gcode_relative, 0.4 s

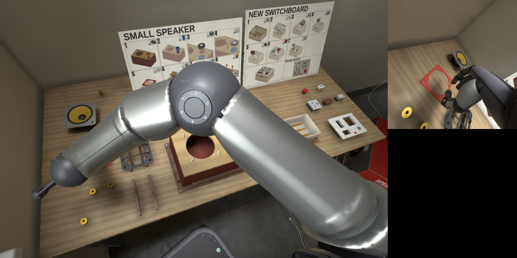R 543 110 81, 0 0 -100, 98 -18 0, 10, tips 15 24 90, 15 55 92, 5 37 62, -8 34 55. Base. Camera 225 37 630, 36 -38 -85, -60 -79 9

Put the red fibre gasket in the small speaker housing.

G91 G1 X-0.4 Y-1.3 Z-24.7
